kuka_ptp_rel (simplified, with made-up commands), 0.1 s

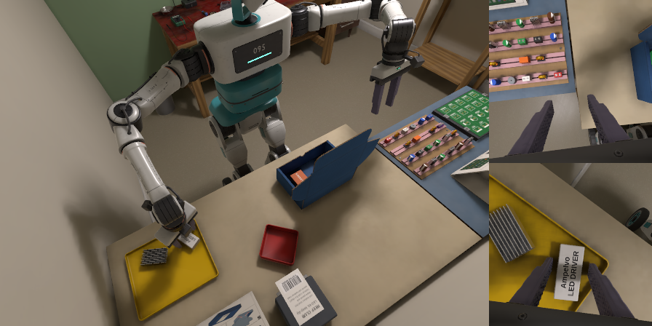R joints 99 60 -119 66 -81 82 -22, 468 -521 21, -16 -7 -98, -44 90 0, 62. L joints 99 61 -86 105 -90 93 -136, 484 308 172, 18 0 -98, 0 -100 0, 60. Torso joints 340. Base. Camera 868 -418 824, -55 22 -80, 50 86 -10

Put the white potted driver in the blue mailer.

R: PTP_REL {A1 -0.05, A2 -0.09, A3 -0.01, A4 -0.18, A5 0.08, A6 0.07, A7 -0.10}
L: PTP_REL {A1 0.00, A2 -0.05, A3 -0.01, A4 -0.04, A5 0.00, A6 0.01, A7 0.01}
